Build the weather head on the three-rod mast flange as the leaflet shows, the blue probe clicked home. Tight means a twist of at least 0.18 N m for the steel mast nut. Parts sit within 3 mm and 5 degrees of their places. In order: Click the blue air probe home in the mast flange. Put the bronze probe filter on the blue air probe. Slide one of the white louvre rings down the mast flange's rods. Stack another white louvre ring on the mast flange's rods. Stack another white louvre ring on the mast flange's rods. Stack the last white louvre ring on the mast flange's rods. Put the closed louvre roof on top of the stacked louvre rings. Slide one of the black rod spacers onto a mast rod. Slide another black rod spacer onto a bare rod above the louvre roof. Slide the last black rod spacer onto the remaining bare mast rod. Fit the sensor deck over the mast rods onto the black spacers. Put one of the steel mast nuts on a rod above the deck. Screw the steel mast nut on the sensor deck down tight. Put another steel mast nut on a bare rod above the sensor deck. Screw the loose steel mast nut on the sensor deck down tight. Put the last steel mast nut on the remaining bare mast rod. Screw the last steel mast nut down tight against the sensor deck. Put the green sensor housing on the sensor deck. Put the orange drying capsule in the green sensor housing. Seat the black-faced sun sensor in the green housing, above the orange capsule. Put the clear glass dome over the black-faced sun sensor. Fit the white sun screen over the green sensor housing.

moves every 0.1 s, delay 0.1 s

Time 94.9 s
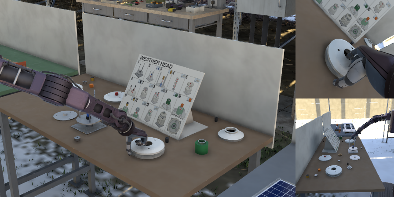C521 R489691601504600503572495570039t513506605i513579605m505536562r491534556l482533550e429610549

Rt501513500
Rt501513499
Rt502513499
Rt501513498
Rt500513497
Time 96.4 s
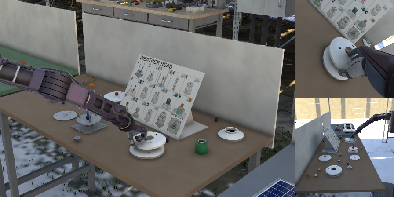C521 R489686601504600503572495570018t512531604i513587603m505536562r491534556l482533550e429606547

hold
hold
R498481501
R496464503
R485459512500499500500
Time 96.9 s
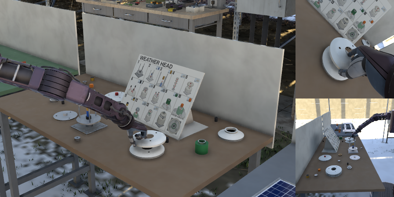C521 R489682601504600503572495570018t512531604i513587603m505536562r491534556l482533550e429603546

R472464522
R464470530500498501500
R460476533e499487498
R459479535500498501500
R458480535500498501500
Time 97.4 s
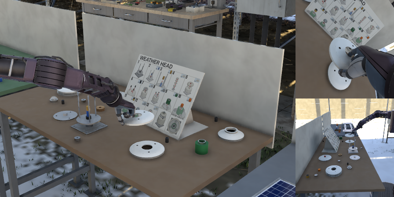C521 R477666611504600503570495571018t512531604i513587603m505536562r491534556l482533550e428593541

R458481534500498502500
R459480534500498502500
R459480534
R459480534500498501500e507490524
R459480534500498501500e507488527
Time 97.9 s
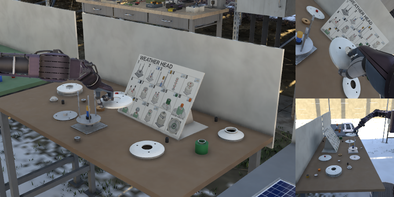C521 R453654630501600503568497573018t512531604i513587603m505536562r491534556l482533550e430590548

R459480534500498501500e506488532
R459480534500498501500
R458481534500498501500
R461488532500498501500
R467498528500498501500
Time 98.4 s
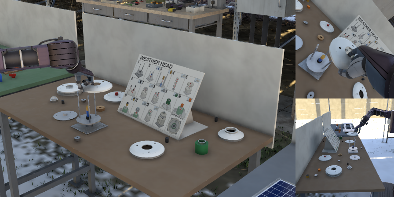C521 R432644648500600503565498576018t512531604i513587603m505536562r491534556l482533550e433584565

R479513517500499501500
R492525506e501514513
R498520500e501510504
hold
hold
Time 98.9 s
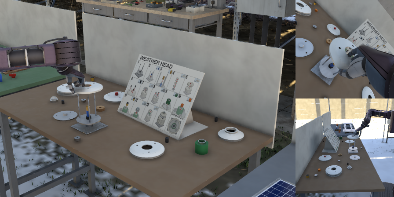C521 R422650655498600503564499577018t512531604i513587603m505536562r491534556l482533550e434588576

hold
R499504501
R499508501500501499500
R498510500
R498508500
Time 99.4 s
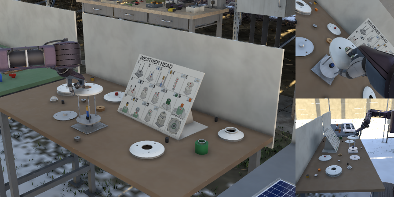C521 R422652655499600503565499576018t512531604i513587603m505536562r491534556l482533550e434590576

R498505500
hold
hold
R499499501
R499500501
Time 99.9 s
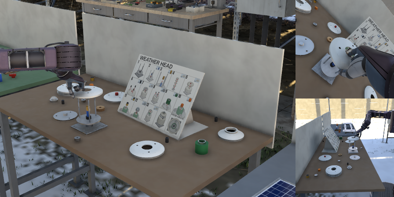C521 R422655655499600503565499576018t512531604i513587603m505536562r491534556l482533550e434591576

R499507501
R499515500499501500500
R499521500
R499524501500500500500
R499526501
